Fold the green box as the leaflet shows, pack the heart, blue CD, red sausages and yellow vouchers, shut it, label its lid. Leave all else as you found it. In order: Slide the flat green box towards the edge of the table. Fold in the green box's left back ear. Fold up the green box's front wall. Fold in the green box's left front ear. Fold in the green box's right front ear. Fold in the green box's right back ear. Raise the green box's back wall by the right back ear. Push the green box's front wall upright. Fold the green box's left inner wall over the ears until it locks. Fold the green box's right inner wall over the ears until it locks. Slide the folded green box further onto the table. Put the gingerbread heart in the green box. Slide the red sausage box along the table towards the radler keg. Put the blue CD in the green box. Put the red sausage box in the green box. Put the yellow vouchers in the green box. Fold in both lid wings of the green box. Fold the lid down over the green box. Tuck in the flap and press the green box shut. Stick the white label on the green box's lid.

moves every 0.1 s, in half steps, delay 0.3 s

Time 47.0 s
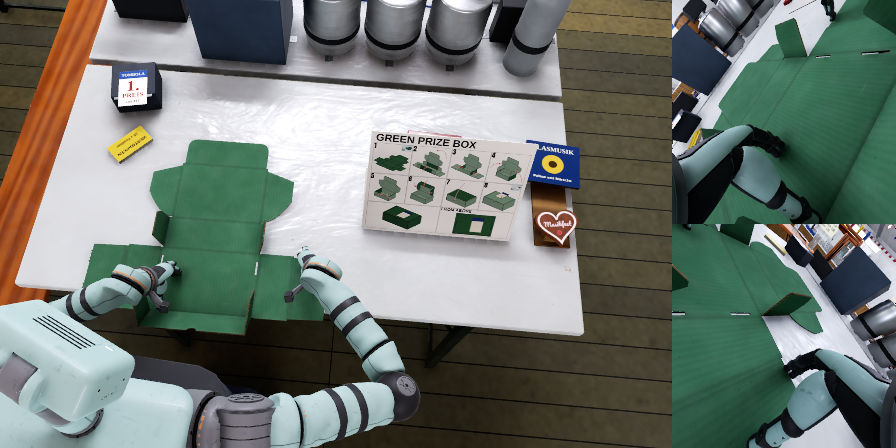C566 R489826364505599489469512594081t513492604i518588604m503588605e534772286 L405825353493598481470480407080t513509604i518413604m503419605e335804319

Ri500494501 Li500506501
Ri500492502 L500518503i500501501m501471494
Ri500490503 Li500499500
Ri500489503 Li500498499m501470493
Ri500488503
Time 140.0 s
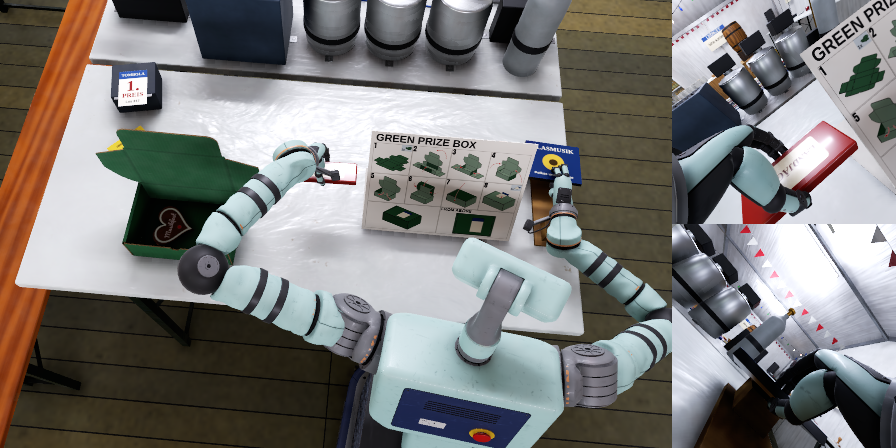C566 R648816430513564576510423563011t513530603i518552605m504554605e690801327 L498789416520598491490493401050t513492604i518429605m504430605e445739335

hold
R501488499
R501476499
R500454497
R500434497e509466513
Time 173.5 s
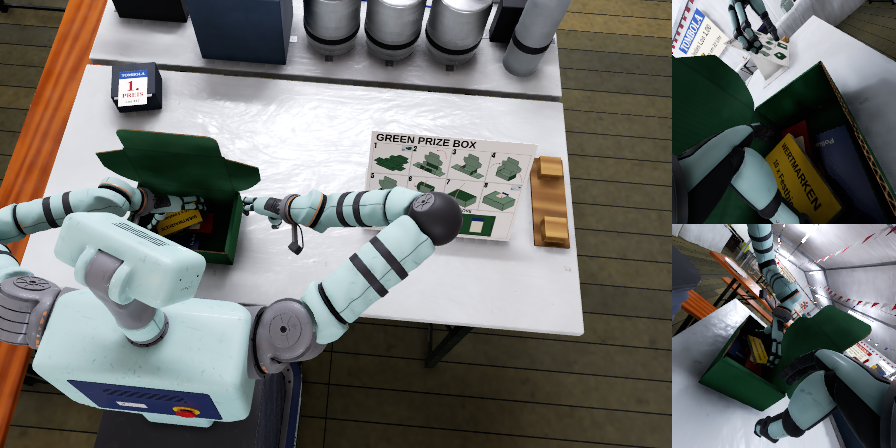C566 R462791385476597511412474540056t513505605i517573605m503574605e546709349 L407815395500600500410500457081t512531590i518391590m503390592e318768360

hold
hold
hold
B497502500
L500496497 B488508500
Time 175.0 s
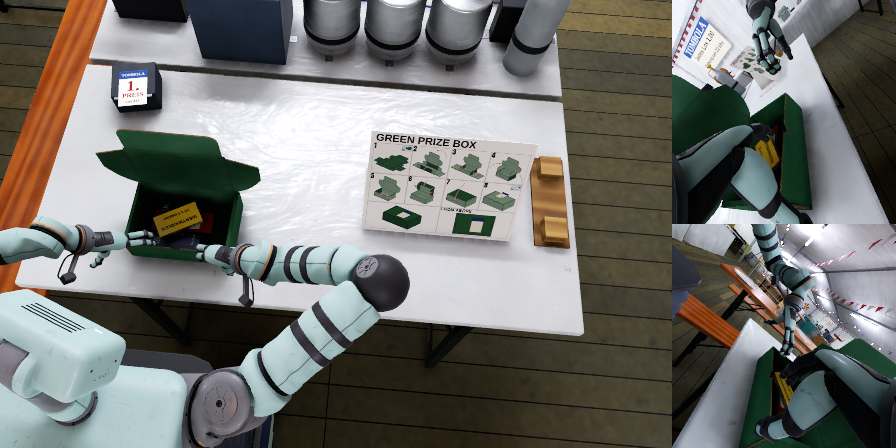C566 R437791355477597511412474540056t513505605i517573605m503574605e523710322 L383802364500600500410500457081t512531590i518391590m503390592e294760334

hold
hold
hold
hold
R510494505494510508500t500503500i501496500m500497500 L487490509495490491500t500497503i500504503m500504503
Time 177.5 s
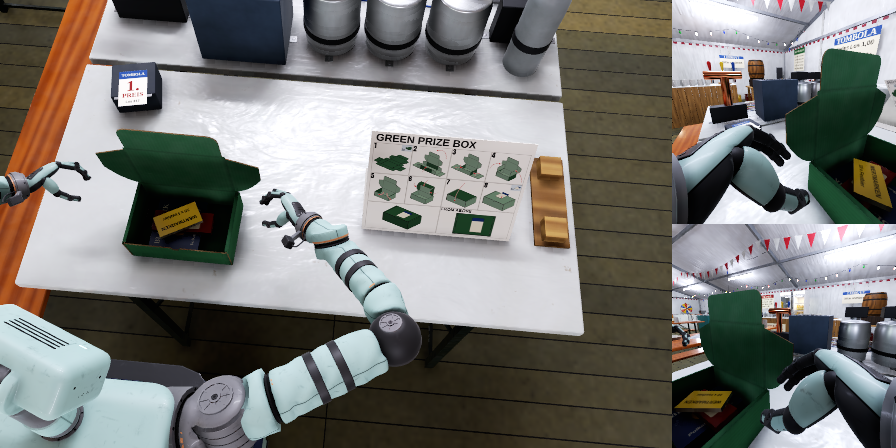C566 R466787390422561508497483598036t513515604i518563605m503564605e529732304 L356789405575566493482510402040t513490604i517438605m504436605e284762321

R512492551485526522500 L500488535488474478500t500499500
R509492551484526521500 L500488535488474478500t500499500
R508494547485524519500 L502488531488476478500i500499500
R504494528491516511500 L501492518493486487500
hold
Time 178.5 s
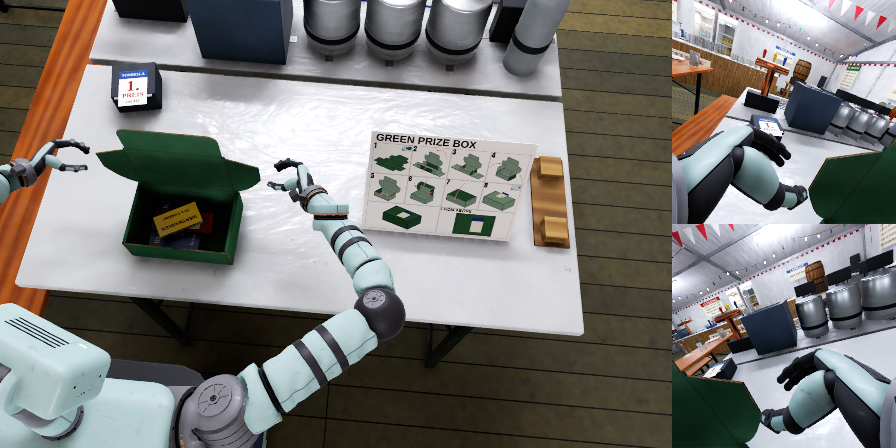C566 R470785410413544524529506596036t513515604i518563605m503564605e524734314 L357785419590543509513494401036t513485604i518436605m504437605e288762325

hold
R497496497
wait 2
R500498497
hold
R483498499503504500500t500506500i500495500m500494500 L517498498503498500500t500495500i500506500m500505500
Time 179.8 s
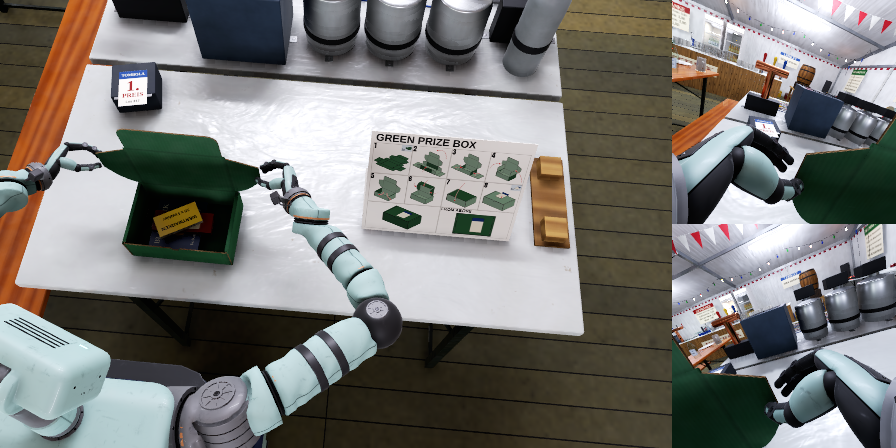C566 R459785411417543535540502592016t513525604i518554605m503553605e523750312 L368786419588543518522497402015t513475604i518448606m504447605e291764328

R472496493501540499500t500501500i500498500m500499500e462580505 L526496490501460501500t500501500i500501500m500501500
R479496486501540499500t500501500m500499500e453590499 L518496484501458501500t500499500
R485496481501540499500t500504499i500497499m500498499e441596495 L512496481501458501500t500501500
R487496480501540499500t501509498i500493498m500496499e424598494 L509498478500458500500t501497499i500503499
R487498482501540499500t501511496i499492497m500496498e408596495 L511498479500458500500t501493498i500506498m500502499
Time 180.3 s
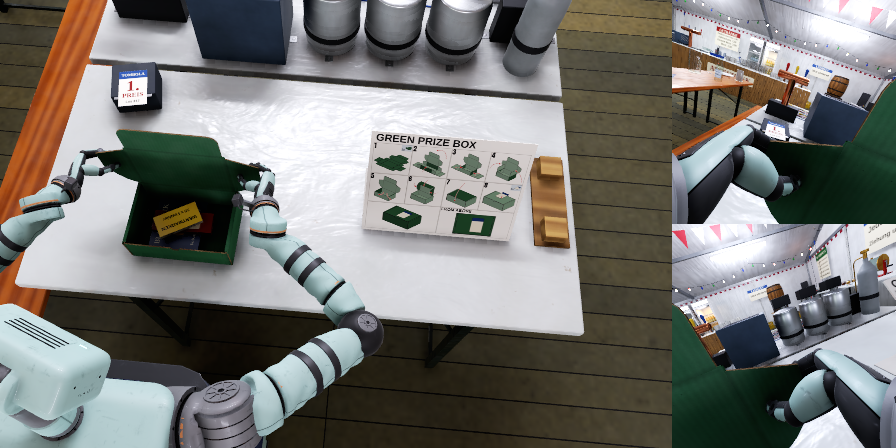C566 R452785411431543558565502576015t513526604i518553605m503552605e517766313 L375785418579544543549498413011t513473604i518450605m504449605e303783325

R485498484501542499500t501510497e393588496 L512498481501458501500t501491497i500507497
R485496487500542497500t501509497e380578496 L512498484500458503500t501491498i499506498m500502499
R484496488500542497500i500498500e374562496 L512496484500458503500t502491498m500502499
R484498488500542497500e376546498 L513498485500458503500
R484498488500542497500m500498500e384528501 L513498485500458503500t501493498i500502500
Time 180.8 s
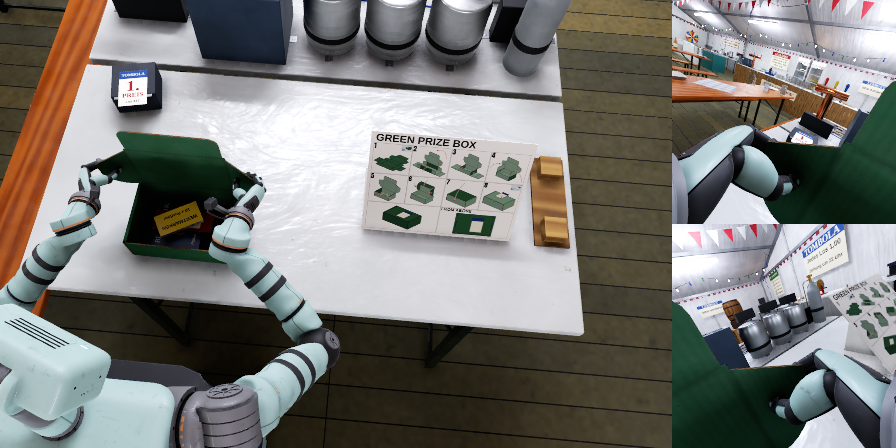C566 R450785407457543579588502547005t513531603i517547603m503548604e497791310 L376785414556544571579498439006t512471603i518453604m504451605e322798320

R482498489500542497500i500497500e396512506 L515498486500458503500t501495498i501501500
R481496491502540496500 L516496488500460503500t501497499i501500501m500499501
R486496494502528496500t501508498m500498499 L512496492500472503500t501498500i500499501
R493496495500512497500t500506498i500499499 L506496495501488501500t500499500
R497496497500504500500t500504499i501500500m500498500 L502496496501496501500t500499500m500499500
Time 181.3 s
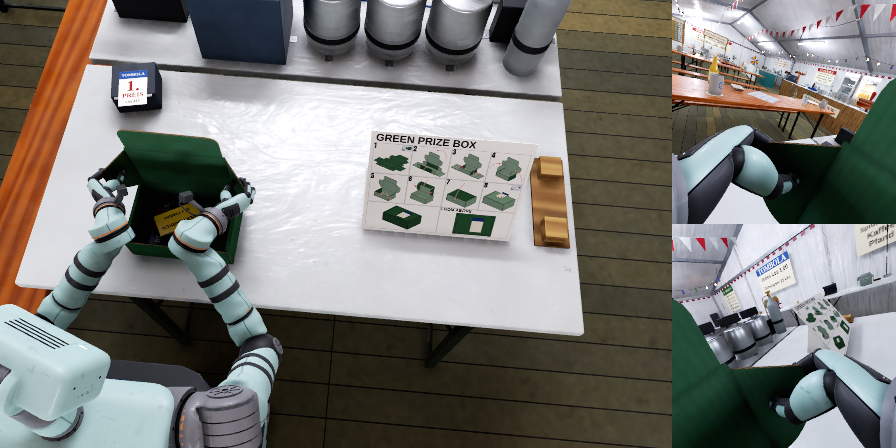C566 R447785404494544589600501506004t513531603i517547604m503547604e461802310 L379785410521545587597499477005t513471604i518454604m504452604e350802319

Rt500502500i500502501m500499500 L500498497
Rt500501500i500502501 Lt500499500i500500499m500499500
R496494504500496500500t500501500i499500500 L506494503500506500500i500500499
R490488509501488499500t500501500i500498499m500500499 L512488508500514500500t500500499i500500501m500501500
R483488491501480499500t500499500i500499499m500501500 L515488489500522500500t500502500i500499501m500499500
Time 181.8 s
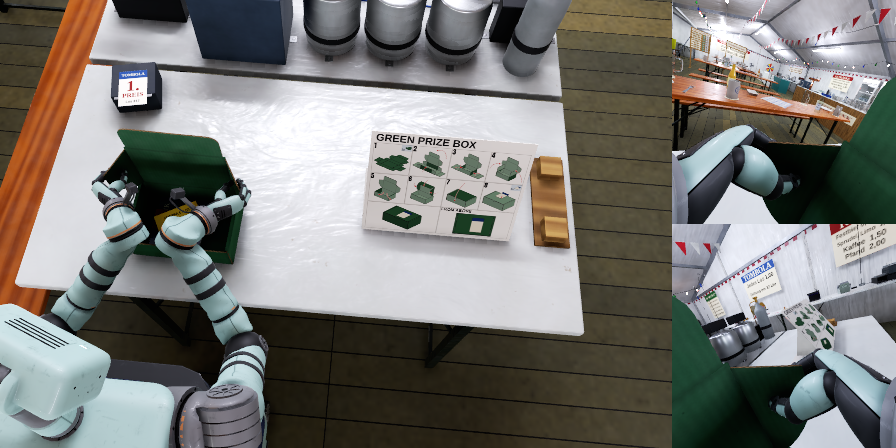C566 R447785404499544590600500500005t513531603i517548605m503547604e458802310 L379785410516544588598500483008t513472604i517452605m504451605e353802318

R476492462500476500500t500498499i500501499m500501499 L514492462500526500500t500503500i500499500m500498500e464514482
R470492449500472500500t500497499i500501499m500501499 L519494447501528499500t500504500i500498499m500498499e461518476
R464494452501468501500t500495500i500502499m500502499 L526494446501530499500t500505500i500497499m500498499e464516476
R465498465500468503500t500488501i500509500m500511499 L530496459500532500500t500509500i500491499m500492499e468510483
R464498479499470501500t500483502i500517500m501517500 L531498472500530500500t500514500i500486498m500485499e472502493
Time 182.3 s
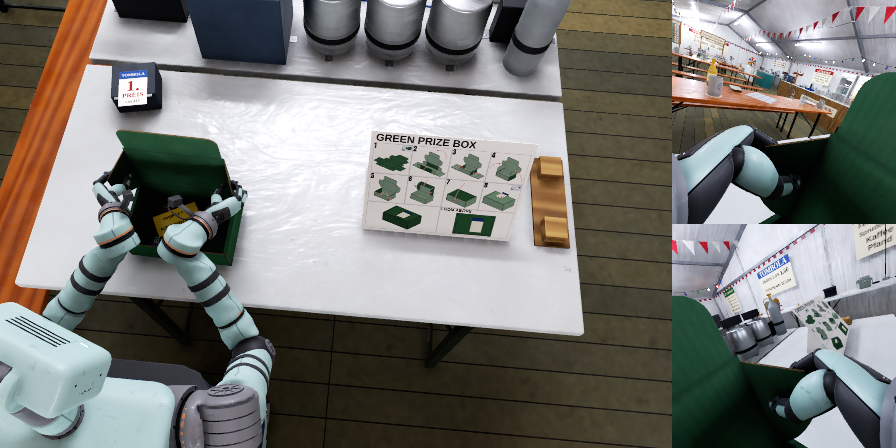C566 R441783399483544588598500519009t513530603i517551604m503552605e463804306 L383783405533544583593499463014t513473604i518447606m504447605e346804316

R469498490500474500500t500480501i500522499m501521500 L530498483499526499500t500517500i500481497m500479499e474498502
R476498495500476500500i501518499m501513501 L526496490499526499500t500514500i500484497m500481499
R512496495500474500500t500491500i501511499m500506501e565490497 L487496498500526500500i500490498m500492500
R560498494500470500500e610482483 L439498505500528500500i500497500m500500501
R585498495501468501500i500496501e631470471 L416498509501532499500i500501501m500504501
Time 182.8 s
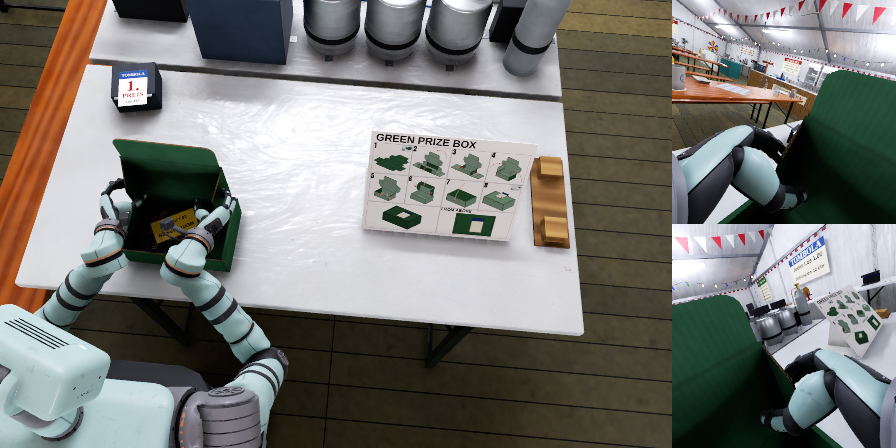C566 R433783394461544581590501544055t513509604i517579604m503574605e470806303 L392783397554544572580499440056t512491604i517421603m503425604e338805314

R588498495501468501500i500492501e634456466 L413498512501532499500i500506502
R584498494499470501500i500492501m500499500e626442460 L415500511499530499500i500507502
R580498492499470501500e614432458 L419500507499530499500
R575498507500472500500e596426471 L430498521500530500500i501503501
R571500533500472500500e577420498 L439498546500528500500
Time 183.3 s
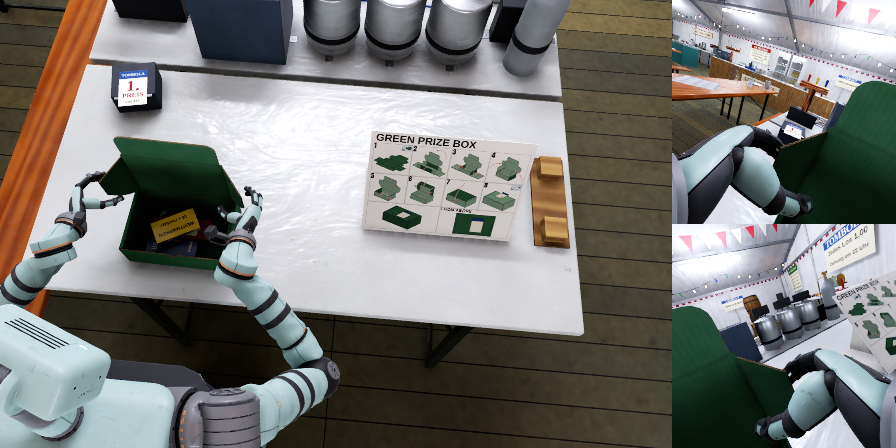C566 R450784392441543568576501566058t513505604i518577605m503574606e497799297 L375784399571544556562499422059t512495604i517422604m503426605e312799312

R558500560501474501500e555416528 L453498570500524500500i500501500
R542498578501476501500e533418554 L471500584500524500500
R527496559500484500500 L485496563501516499500
R510494523 L493494525
hold
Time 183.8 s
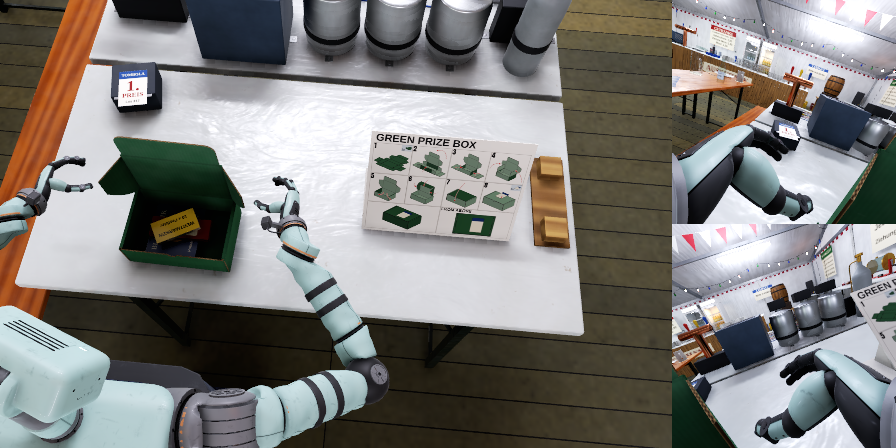C566 R468784403423543548554502584057t513505604i518574605m503574605e522774297 L358784413584544533537498407057t512495604i518426605m503426605e288774317

R497494494 L502494493500500500500
hold
hold
hold
hold
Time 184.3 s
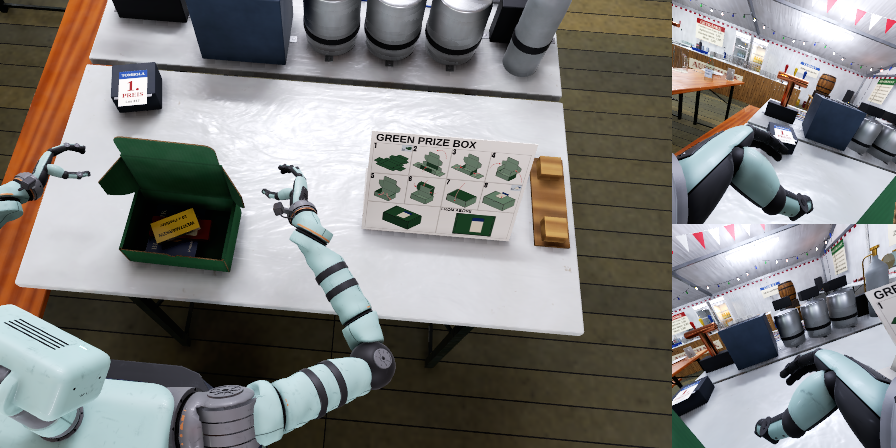C566 R470784406422543546552501586057t513505604i518574605m503574605e523771299 L357784416585543531535498406057t512495604i517426605m503426605e287771319

R472496493501484501500 L523498490500516500500
R445496491503468500500 L546498485503534500500
R438498495503464500500 L556498487503538500500
R438498497501464501500 L556498490501536499500e514448544
R446498495500468500500e494444546 L549496488500534500500
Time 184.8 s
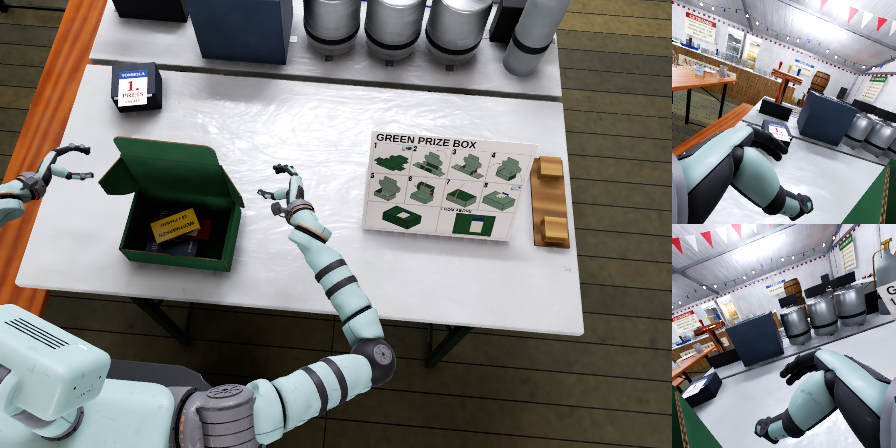C566 R463784405417543537541501591057t513505604i518574605m503574605e524767302 L363784415588543521523499403057t512495604i517426605m503426605e287765323

R456496494500470497500e486484532 L543494485500532500500
R458496493500470500500e475524523 L542494483500532500500
R459494494500470500500e467546523 L539496486500530500500
R460496498500470500500e461546525 L539496492501528499500
R463496504501470501500e456536535 L537496499501528499500
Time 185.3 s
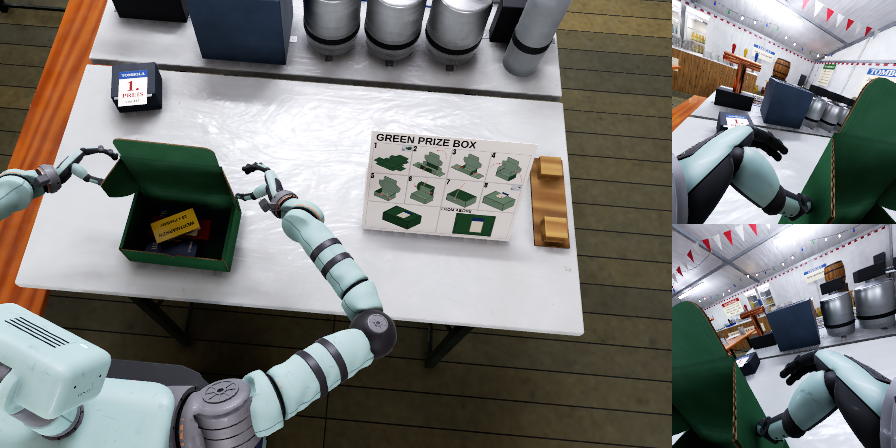C566 R450785404411543513515501599056t512505604i518574605m503574605e523757310 L375784412590543495495499400057t512495604i517426605m503426605e291762329

R466494510501470501500 L535494503500530500500t501500501
R468492510500472500500 L531492504500528500500t502499501
R480492505500484500500t502500500 L518492502500516500500
hold
R499496496500500500500t503501501 Lt502498500
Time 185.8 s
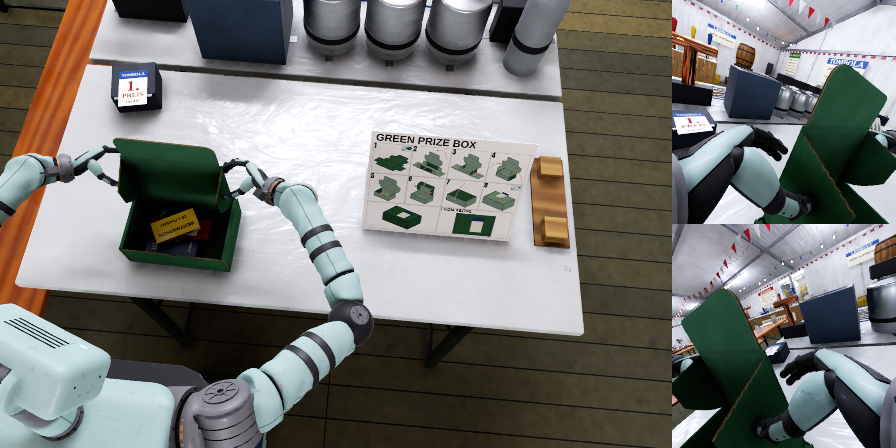C566 R440784405410542485484500599057t511504604i518574605m503574605e510767320 L385784411585542468465500406058t511496605i517426605m503426605e305769338

R499496496
Rt503502501 Lt503498500
hold
Rt504502500
hold
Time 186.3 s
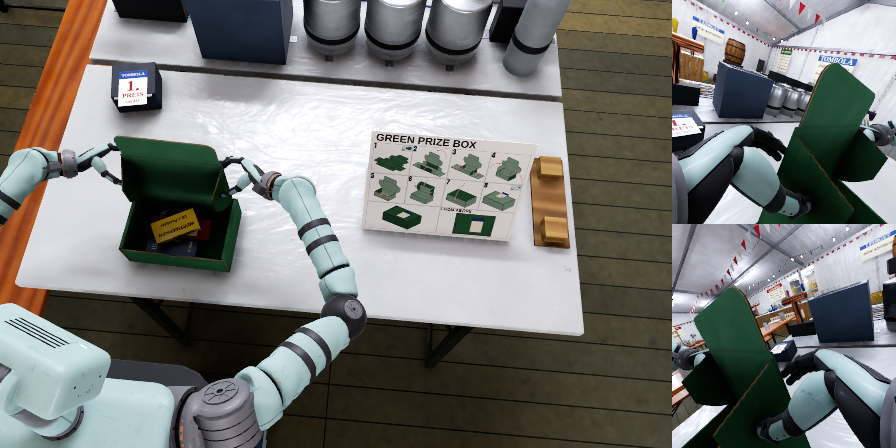C566 R439783405411542483481500598057t511504605i518574605m503574605e509767321 L386783411584542466463499407057t512495605i517426605m503426605e306768338

hold
R499496496497498500500t502501500i500497501m500498500 L504496496497504500500t501497500i500503500m500502500
R499496496494494500500t501504500i500494500m500495500 L509496498494510500500t500495500i500506500m500505500
R499496499496492501500t500504500m500495500 L507498499496510501500
R499496499499492501500t500504500i500496500m500495500 L506498497497508500500t501500500i500505500m500505500
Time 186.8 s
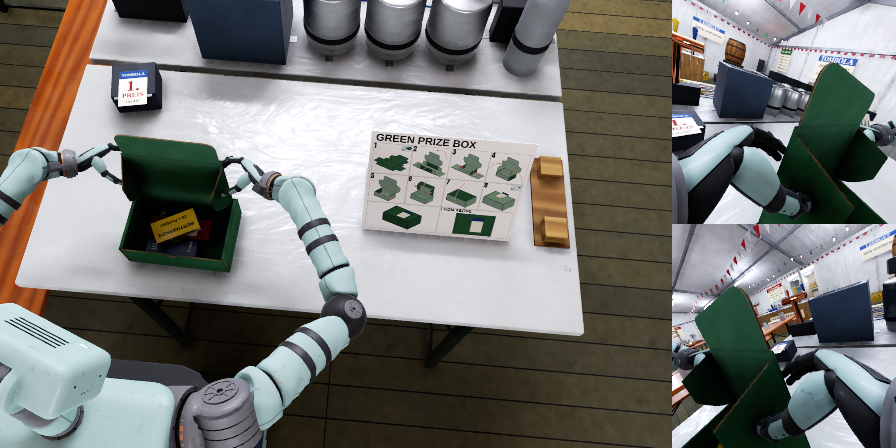C566 R439783405411542482481501598056t513505605i518573605m503573605e509767321 L386783411584542465462499408056t512495605i517427605m503426605e307768339

R497496497500494500500t500504500i500495500m500495500 L503496497500506500500i500505500m500505500
R494498497500496500500t501504500i500495500m500495500 L503496497500506500500i500505500m500505500
R493498498500496500500t501499500i500495500m500494500 L504498496500504500500i500505500m500505500
R494496500500496500500t501499500i500495500m500494500 L507496496501504499500i500504500m500505500
R493496498500500500500i500495500m500494500 L507496496500500500500i500504500m500505500
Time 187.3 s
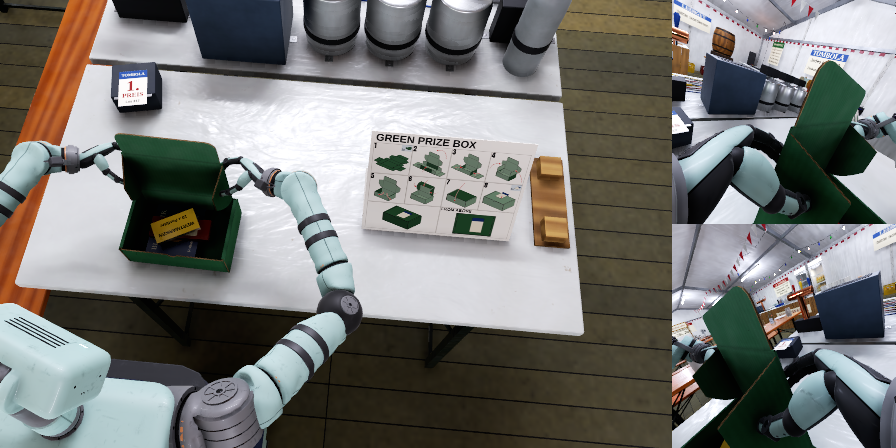C566 R439783405412541475474503597045t512508605i518565605m503566606e507767323 L387783411580541457454496411047t512494604i517435605m504434605e311767342

R492496497500504500500i500495500m500494500 L507496496500496500500i500504500m500505500
R489496497501508499500i500495500m500494500 L512498495501492501500i500504500m500505500
R486496499501514499500i500501500m500494500 L514496495501486501500i500504500m500505500
R484498501500516500500m500494500 L514496498500482500500i500504500m500505500
R486498502500518500500t502506500i500497499m500499499 L513496499500482500500i500504500m500505500
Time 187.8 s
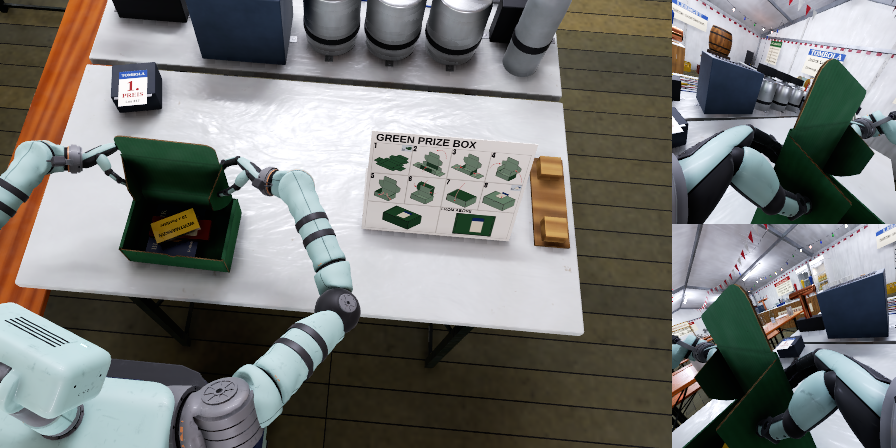C566 R437783405412541475474503597041t511505604i518559605m503557606e506767324 L389783410581541457455497411042t511495604i517441605m504441605e311768342

R489498502500520500500t502509500i500493499m500499499 L508498500500482500500i500504500m500505500
R491496502500520500500t502509500m500499499 L507498499500482500500i500504500m500505500
R493498501499518499500t502508500i500495500m500497500 L508498500500482500500i500504500m500505500e486486499
R494498503499518499500t501507500i500496500m500496500 L507498502500482500500i500505500m500499500
R494496505501520499500t501506500i500496500m500496500 L507496502501480501500t501492500i500502499m500501499
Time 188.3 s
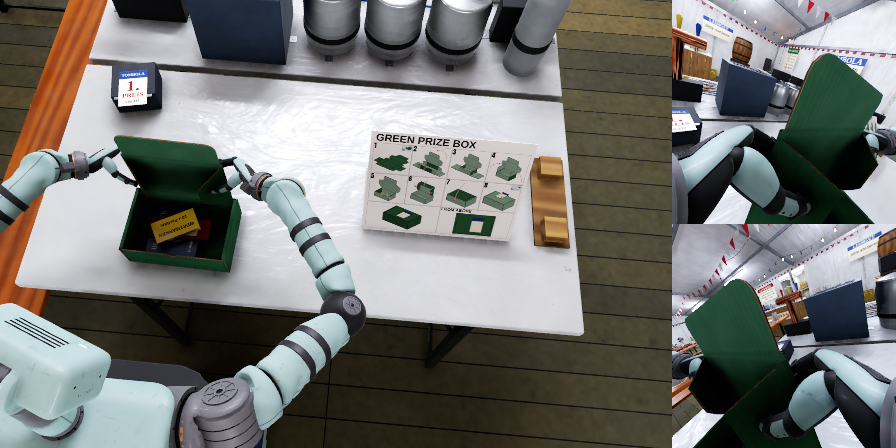C566 R434783407409541491492503600030t512511604i518553604m503553605e510765322 L392783411586542472471497404035t511495604i517447605m504449605e307767339

R496496504501520499500t501507499i500495499m500496499 L504496502501480501500t502483499i500506497m500503498
R499498501499520499500t501508499i500495499m500495499 L504498502499482501500t502476497i500510495m500506497
R496498498500518500500t501508499i499494499m500495499 L503498500499482501500i500511496m500506498
R496498496500514500500t501509499i499494499m500495499 L500498500501480501500t501482496i499514495m500510497e494470505
R499496496500516500500t501510499i499494499m500495499e496532490 L499494499503482500500t500492498i499511497m500507499e494480503
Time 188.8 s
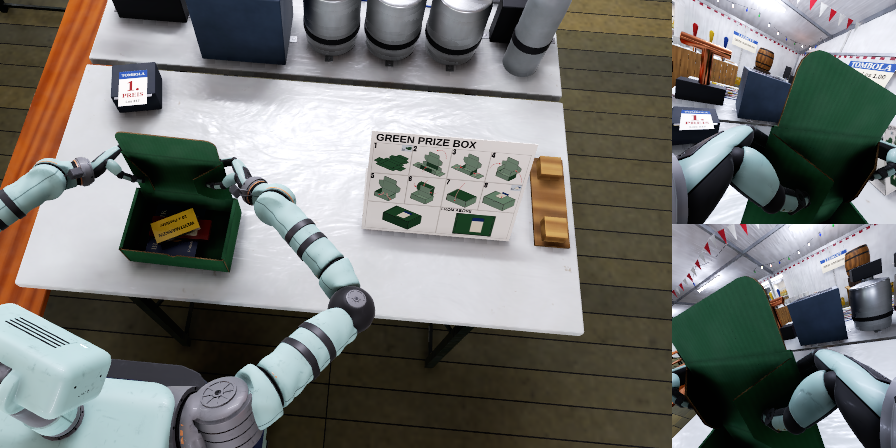C566 R433784409410543507510504599018t512517604i518548604m503548605e513756323 L394784413590542488488496401019t513484604i517453603m504452604e303761340

R500496497503512500500t501511498i500493498m501494498 L500494494t499499500i500506500m500504501
R502496496506506500500t501511498i500492498m501492498 L499494493503498500500t500495499i500506499m501503500
Rt501511497i500492498m500493498 Lt500493499m501503499
R500496497t501512497m500493498 Lt501488497i499508497m501508498
Rt501513496i499492497m500493497 Li499509497
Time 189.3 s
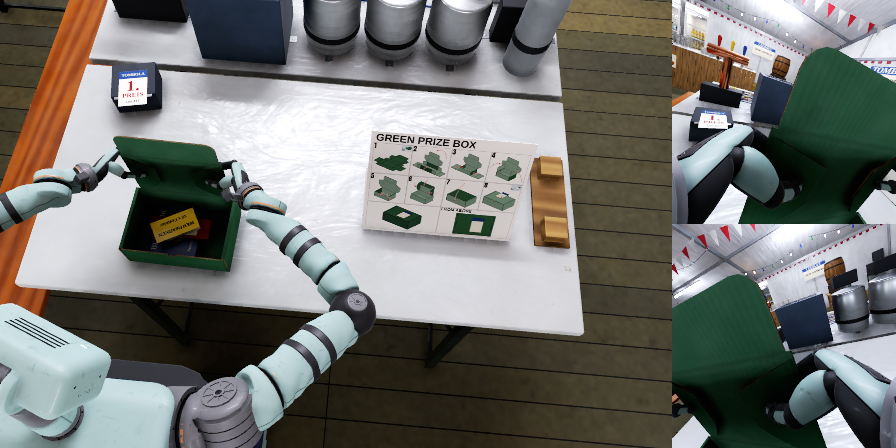C566 R433784409411542518521502598006t513524604i517541604m504542604e513761320 L394783413590543499499498400006t512478603i517460603m503459604e301756340

Rt501514496i499492497m501493497 Lt501487497
Rt501515496m501493497 Lm499507497
hold
R499498490507498499500t502518494i499491496m500492496 L500500489507500499500t501483496i501510496m500508496
R497500479519494497500t502519494 L500502476520504498500t502481494i501511494m502508495
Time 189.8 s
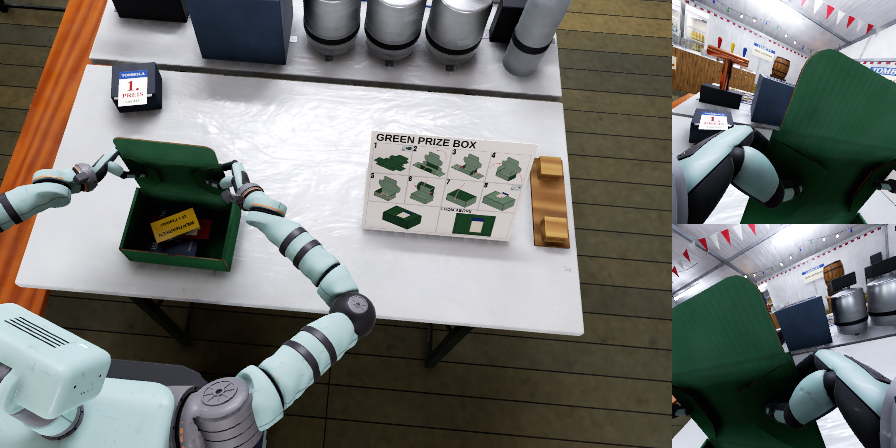C566 R433784409411542519521501598004t512523604i518539604m504540605e513761320 L394783413590543499499498400005t512479604i515462604m504461605e301756340

R496502469528490496500t502520494i497490496m501491496 L499504466528506498500i500510495
R494504464531490496500t502524492i495490496m502491496 L499506463531508498500t502478493i500511495m501509495
R494506464531490496500t502526490i495489494m502490495 L497508464533510497500t502475492i499512494m502510494
R494508467531490496500t502528489i495487493m500489494 L499508466531510498500t502474491m501511493
R494510467531490496500i497486493 L499510466531508498500
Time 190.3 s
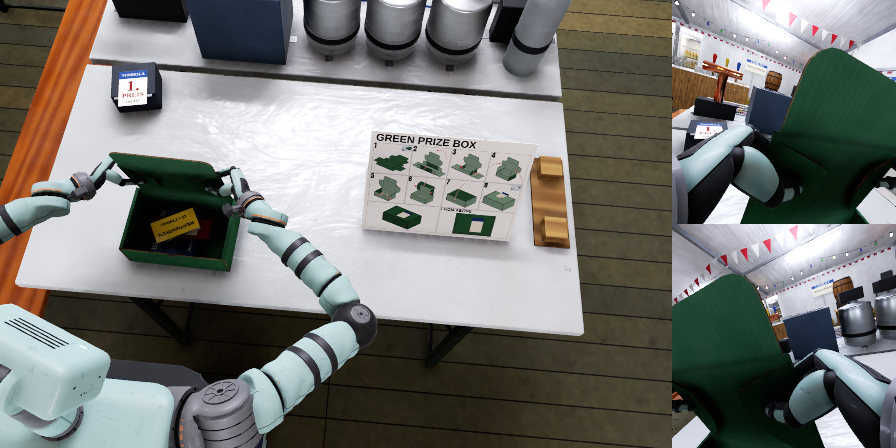C566 R432784403411541521515483597003t513523604i521538604m505539606e515768315 L393784407591542503495517402004t512479604i518463604m503462605e298765334

R496512466530492494500 L497514464531508498500
R496514466531492493500m501489493 L499516466533510500500
R496516469531492493500 L497516467532510503500
R497518470531490493500 L497518467532508503500
R497520470530490491500 L497520470531508501500i499510494m501511492
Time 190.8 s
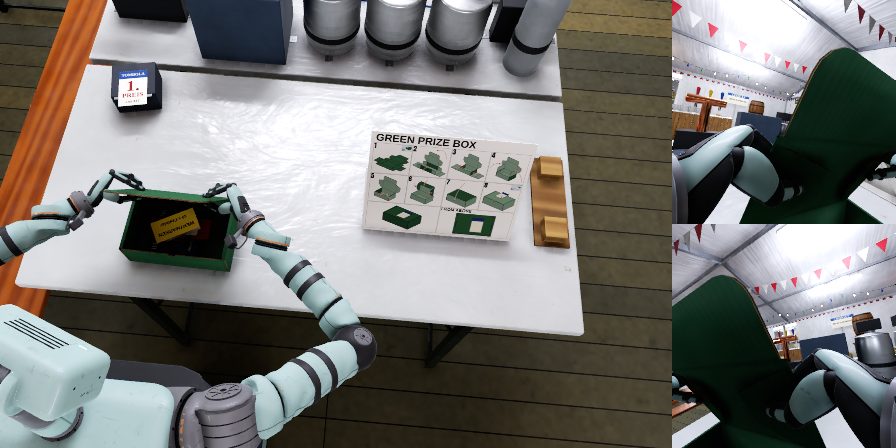C566 R431787396411539525506458590003t512523604i517538604m503539606e515776308 L393786400592539507489542410003t512479604i517464603m504462605e296772328

R498516477523494492500 L497516476524506502500
R499508487 L499508487513504502500
Li499509495m501512492
hold
hold
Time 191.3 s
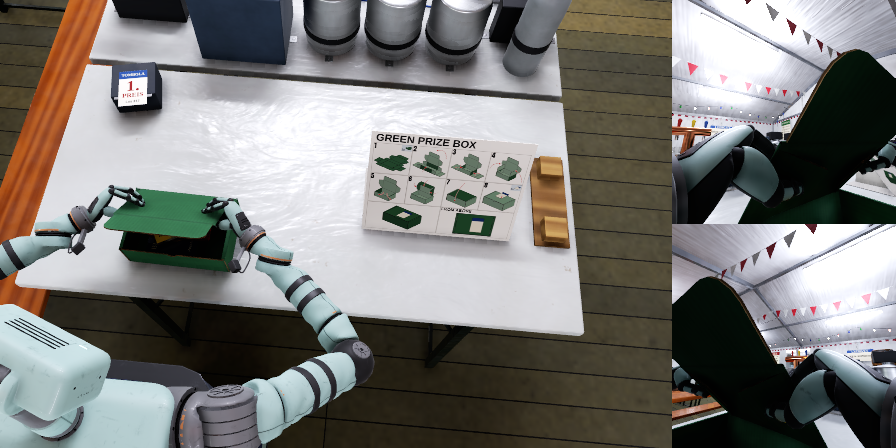C566 R431791389412538529497436577003t512523605i517537604m503539605e514783302 L392791393592539511482564425004t511479604i517464603m504462604e295776324

L496500498501506504500t501486496i500504498m501506496
L493502498502512509500t499500500i500501500m499500500
Rt504529488i499488494 L485506498502514511500t500501500i500499500m500499500
L475510496502516514500t500502500i499499499
L468510494501516516500t500502500i500498500m501500499
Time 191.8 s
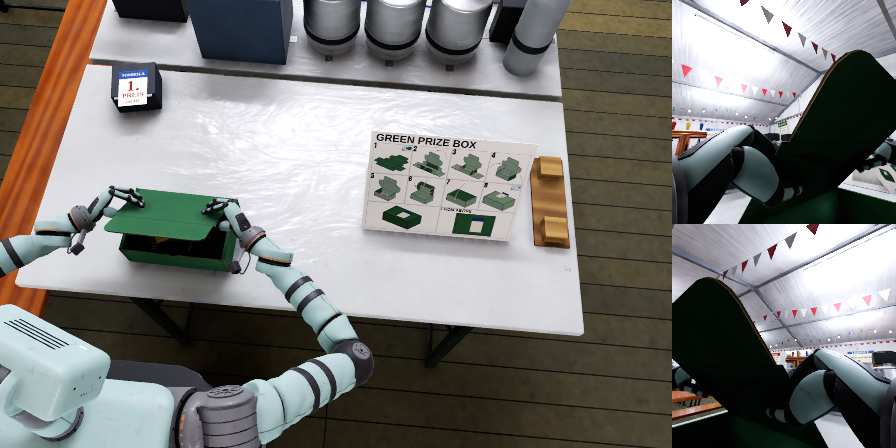C566 R431791389412538529497436577003t512523605i517537604m503539605e514783302 L392791393591541508477565427005t512479604i518462604m502461605e294772326

L459506494501514513500t500502499i500500498m501500498
L445496491500508508500t500505499i500486498m501488499
L438484483498506507500t501509499i500478497m501481499
L458460463492512512500t501512500i499472496m501473498
L485438443489520521500t501514500i500476500m500480500
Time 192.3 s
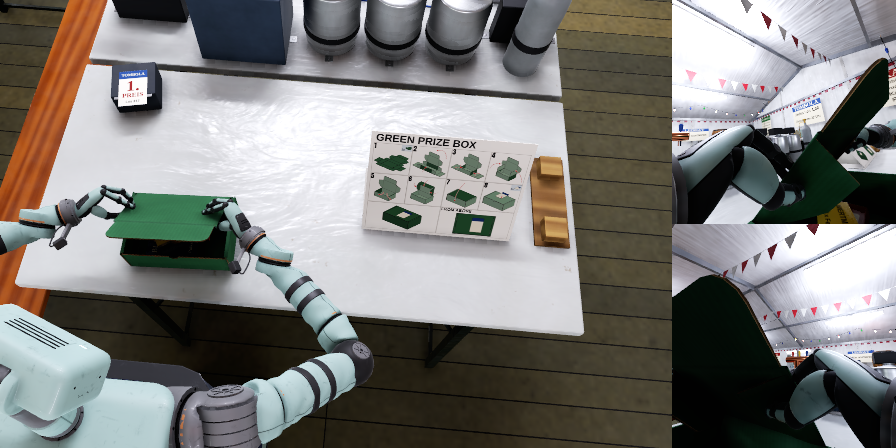C566 R431791389412538529497436577003t511523605i517537604m503539605e514783302 L382793392586550498462562431016t511484604i518456605m503455605e289758329

L499430433486524526500t501509501i500487502m500486501
L501430431485524528500t500503500i500496503m500494501
L501430431485524528500t500498501
L501430431486524526500t500496500
Ri499489494m501488493 L506434435485526525500
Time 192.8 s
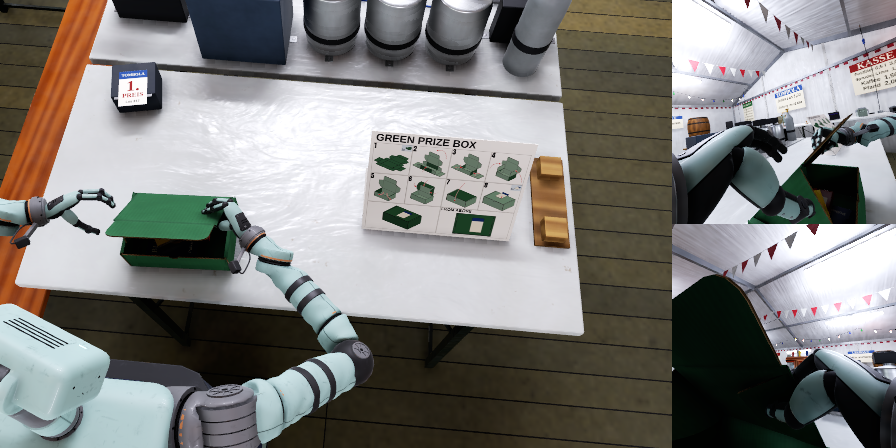C566 R431791389412538529497436577003t511523604i517537604m503539605e514782302 L376780377573564479441546434061t513499604i518425604m504427605e283732326

L515440440483526526500
L535456452485524528500
L555474465486524529500
L572486475486524529500
L580492481486524526500
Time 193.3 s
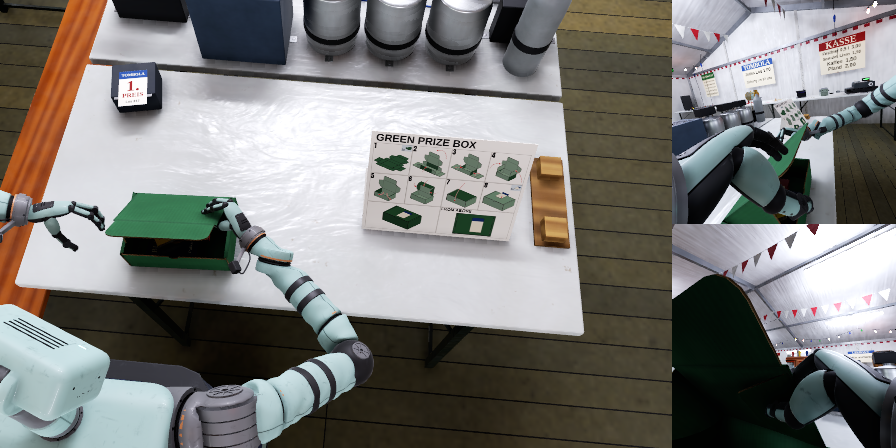C566 R431791389412538529497436577003t511523604i517538604m504540606e514782302 L377765361552574457421523443057t513495604i518427605m504426605e284713323

L583496481486524526500
L586498481486522523500
L594504484489516518500
Ri499489495m501487492 L598512491494510514500
L579520503498506507500
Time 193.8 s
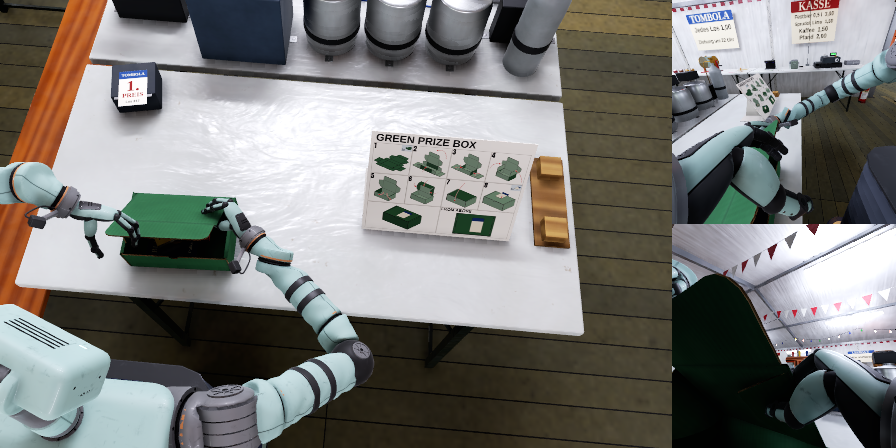C566 R431791389412538529497436577003t511523604i517538604m504540606e514782302 L399763354517576437407491464056t513495604i518427605m504426605e312699341

L552530512
L521538502513498496500
L502544487527498494500
L495548483534498496500
L493552487533498497500
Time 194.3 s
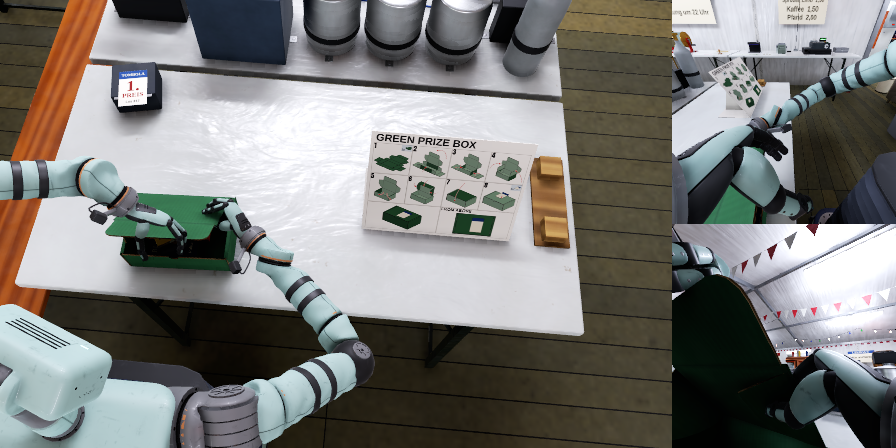C566 R431792389412538529497436577003t511523604i516538604m503540606e514782302 L417771355508577436406485469056t513495604i518427605m505428605e331701349

Rt507528489 L496554493533498497500m497497501
L496554498533498497500m496497501
L496552504533498497500
L497550508533496497500m495496500
Rm502485491 L498546513536496497500m494497500
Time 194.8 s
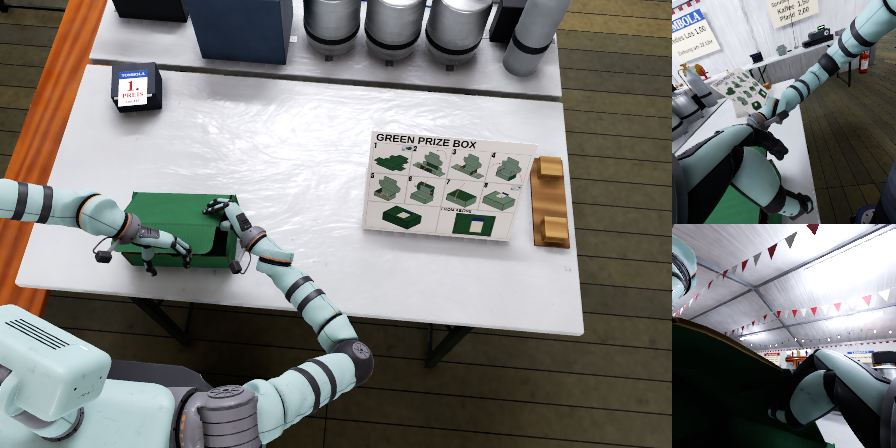C566 R431792389412538529497436577003t510524604i516538604m503540606e514783302 L417785352512592463405499468055t513495604i518427605m507428605e333700349

L498542515536496497500m494496500e535504506
L498536521534496496500e529516508
L498534524537498496500m495496499e524524511
L497532527537498496500m495496499e519528512
L499526528534496496500e516530512
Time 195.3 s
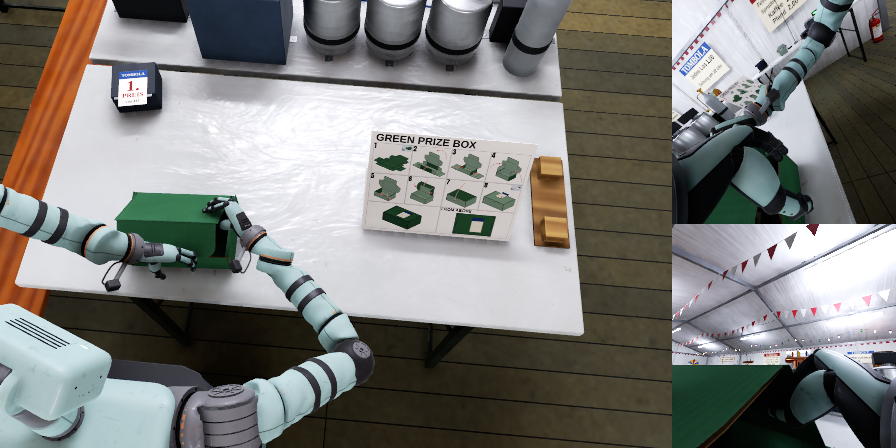C566 R431791389412538529497436577003t511524604i516539604m503541606e514782302 L417798356515599494406512469056t513495604i518427605m504427606e342701350

L499514520521498497500e510518507
L497502508507498499500e503508503
Lm498495499
hold
Lm498496500
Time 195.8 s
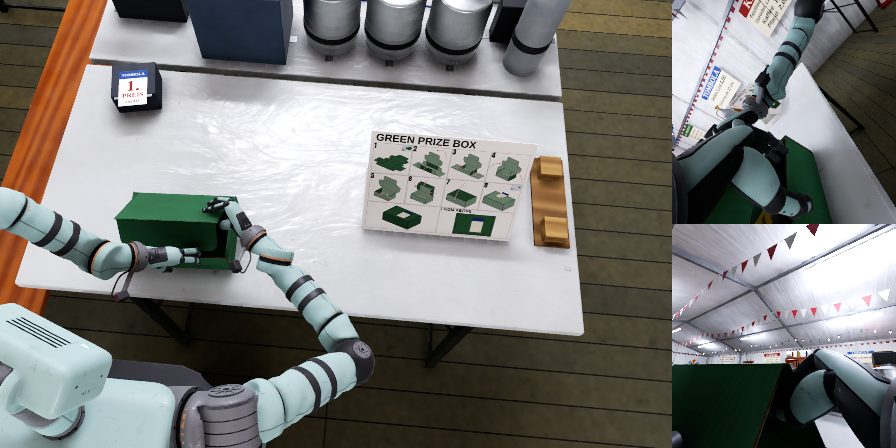C566 R431791390412538529497436577003t511524604i516539604m503541606e514783302 L417805361517597516406521473056t513495604i518427605m501427605e346706352

L499492501502496496500m499496500
L497486503505484482500e456534511
Rm502484490 L497482503508474468500e434560517
L501482501510470464500m500496500e444572516
L511484500509468462500m500497500e461580514
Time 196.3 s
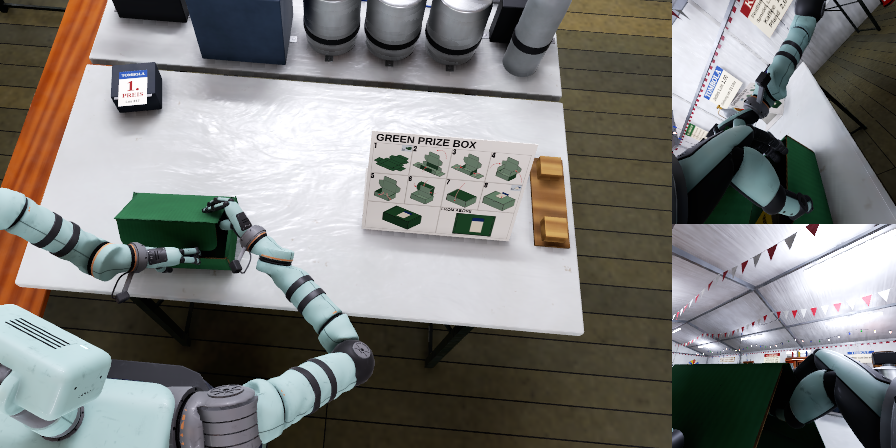C566 R431791389412538529497436577003t511525604i516539604m503541606e514782302 L418804361522596518409526469056t513495604i518427605m502426605e343709353

L518486502509468462500m501497500e473586512
R497502494503500500500m502484489 L518488508510474466500e484582506
R498510489510500499500 L512494525506484480500e491548502
R498518483517498498500 L504502537503494492500m499486501e494518500
R495528477526498498500t503524489i499481490m502487493 L500512524m499483502e500514500
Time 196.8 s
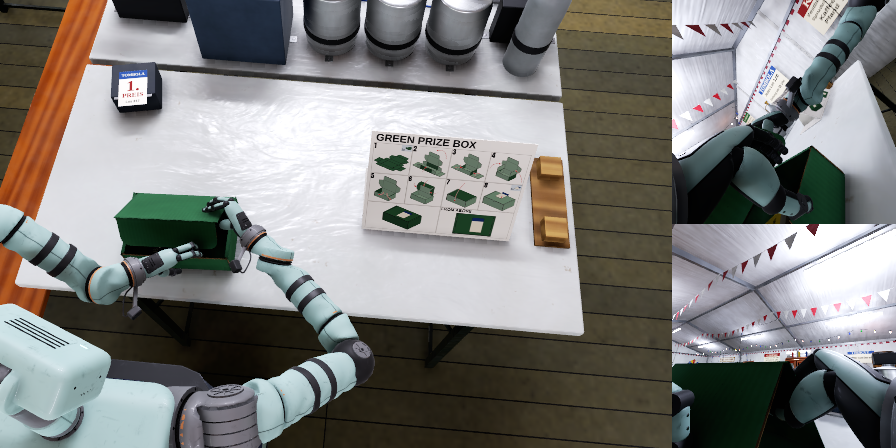C566 R431791389412538529497435576003t512525604i516540605m503541606e514783302 L422801362544583534433555451052t513495604i518427605m503434604e334730356

R495536474531500498500 L498518504m498479502e500526500
R495542474534500499500 L497526497m498475502e493544498
R494542479533500497500 L495520491m497472501e483544496
R494532484519500497500 L484488480500500503500m497471499
Rt504522491i498480491 L467460473494502508500m496482497
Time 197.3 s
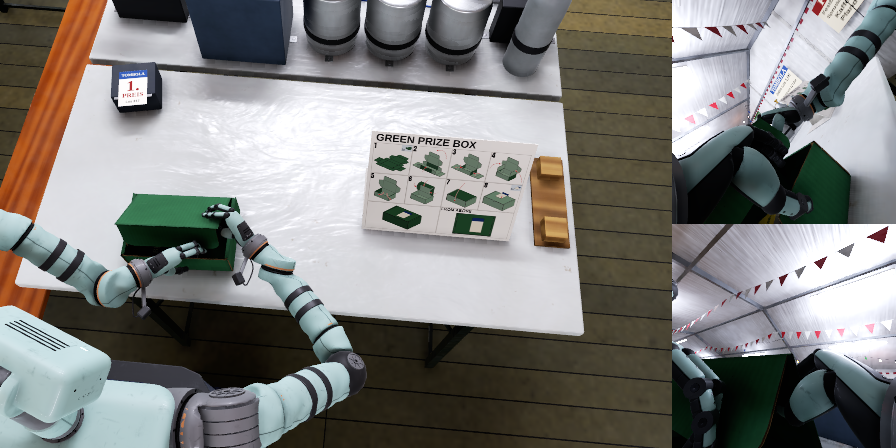C566 R431795385412529538497417556002t513531602i518546607m502545608e509791297 L423808364546582535436558449051t513495604i518427605m505438605e334738356

R496502496t505524490i498482492m503486493 L453442484491504514500m496490498
L445438502488504516500m497497499e461392484
Rt505525490i498485493m502488494 L447444519485506519500m500509501
L457456536485506522500m502513501
L477482554486506521500m502513501
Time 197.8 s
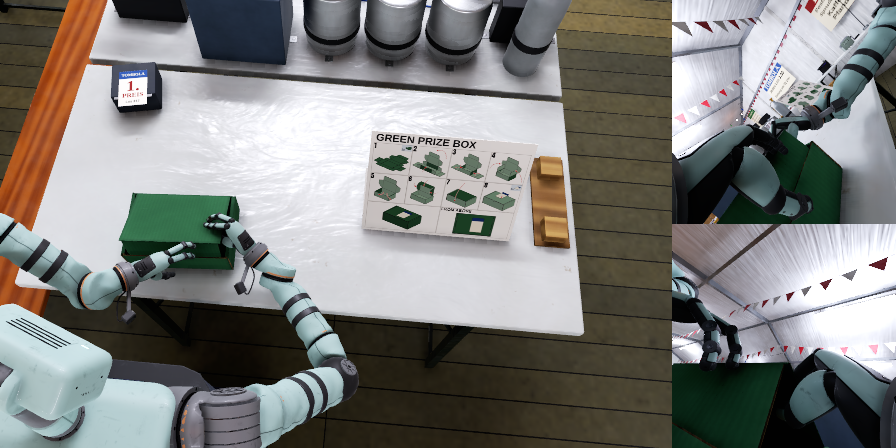C566 R431799384413526541496413549003t511526604i518540605m502542607e506794295 L414798360539587529430549448065t513495604i518427605m501410604e326725354

Rt504527488i498486493m499488493 L495506559488506516500m502508500
L498508537493502510500m501505500
hold
L499496499
Rt506526489m502489494
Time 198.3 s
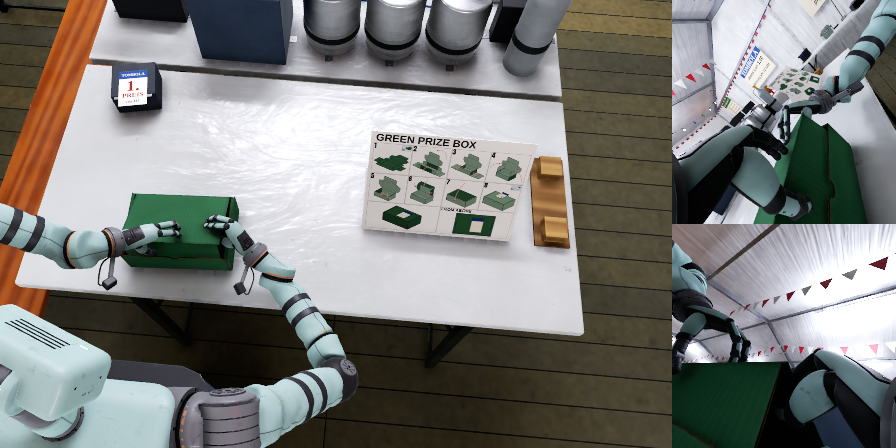C566 R431799384412527540496413549003t512526604i518540605m503542607e506794295 L408795372526595517421531448057t513495604i518427605m504425605e325710351

R500498500499498499500t504519493i499490495m502492496 L499498499
R501500501498488491500t501506499i500497499m501498499 L494502497499500501500
R504504502498480486500t500499500i501500500m501500500 L493504493e504498502
R510508499498484486500i501500500m499501500 L495502494
R510510496499492487500t500498500i500501500m500501500
